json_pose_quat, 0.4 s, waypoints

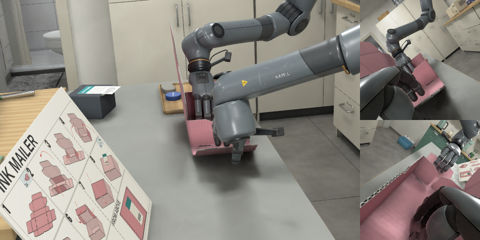R 473 -40 799, 2 0 -100, -4 100 0, 20, tips 18 28 123, 25 64 124, 6 65 125, -14 66 121. L 438 223 818, 1 -40 -92, -3 92 -40, 42, tips 17 -18 123, 26 -76 125, 6 -76 124, -15 -76 121. Base. Camera 555 1355 1321, 0 -94 -35, -100 3 -7
{"right": {"position": [0.473, -0.040, 0.799], "rotation": [0.008, -0.022, 1.000, 0.002], "gripper": 0.020, "thumb": [0.018, 0.028, 0.123], "index": [0.025, 0.064, 0.124], "middle": [0.006, 0.065, 0.125], "ring": [-0.014, 0.066, 0.121]}, "left": {"position": [0.438, 0.223, 0.818], "rotation": [0.000, -0.014, 0.979, -0.205], "gripper": 0.042, "thumb": [0.017, -0.018, 0.123], "index": [0.026, -0.076, 0.125], "middle": [0.006, -0.076, 0.124], "ring": [-0.015, -0.076, 0.121]}, "base": [0.000, 0.000, 0.000]}

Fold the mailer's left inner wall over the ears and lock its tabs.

{"right": {"position": [0.473, -0.041, 0.786], "rotation": [0.005, -0.022, 1.000, 0.009], "gripper": 0.023, "thumb": [0.016, 0.027, 0.124], "index": [0.025, 0.068, 0.125], "middle": [0.006, 0.066, 0.125], "ring": [-0.015, 0.066, 0.121]}, "left": {"position": [0.441, 0.203, 0.840], "rotation": [0.001, -0.014, 0.976, -0.216]}, "base": [0.000, 0.000, -0.001]}
